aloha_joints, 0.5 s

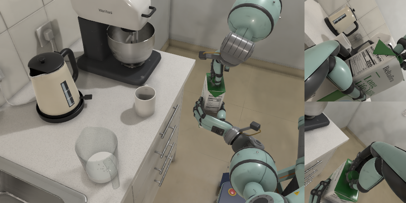R joints 113 -8 -108 82 101 -109 157, 481 53 198, 0 0 -100, 27 -96 0, 18, tips 12 29 124, 25 61 125, 8 64 126, -10 43 56. L joints 63 49 -114 121 120 64 31, 491 64 99, 43 -90 6, -90 -43 -2, 53, tips 11 0 125, 20 -68 126, 3 -69 126, -13 -70 122. Torso joints 468. Camera 412 740 761, 28 -64 -71, -92 -40 0
[1.101, 0.847, -1.982, 2.111, 2.099, 1.111, 0.539, 0.56, 0.011, 0.000, 0.125, 0.020, -0.068, 0.126, 0.003, -0.069, 0.126, -0.013, -0.070, 0.122, 1.972, -0.142, -1.878, 1.430, 1.767, -1.894, 2.733, 0.19, 0.012, 0.029, 0.124, 0.025, 0.061, 0.125, 0.008, 0.064, 0.126, -0.010, 0.043, 0.056, 0.468]

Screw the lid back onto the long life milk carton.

[1.100, 0.846, -1.981, 2.112, 2.101, 1.114, 0.536, 0.40, 0.014, -0.047, 0.120, 0.020, -0.040, 0.114, 0.005, -0.052, 0.119, -0.012, -0.061, 0.120, 1.928, -0.123, -1.808, 1.434, 1.707, -1.957, 2.731, 0.23, 0.012, 0.027, 0.123, 0.025, 0.063, 0.125, 0.008, 0.065, 0.126, -0.010, 0.043, 0.056, 0.468]
